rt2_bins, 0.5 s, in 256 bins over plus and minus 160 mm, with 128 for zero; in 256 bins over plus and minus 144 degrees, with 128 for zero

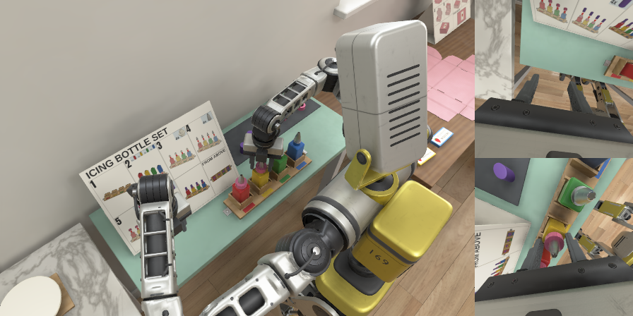R 342 15 122, 0 0 -100, -81 -58 0, 44. L 320 370 193, 1 0 -100, -5 -100 0, 57. Base. Camera -37 497 947, 43 -43 -79, -70 -71 0

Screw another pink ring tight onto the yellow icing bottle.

0 128 128 128 128 128 185 153 128 128 128 128 128 128 122 128 128 128
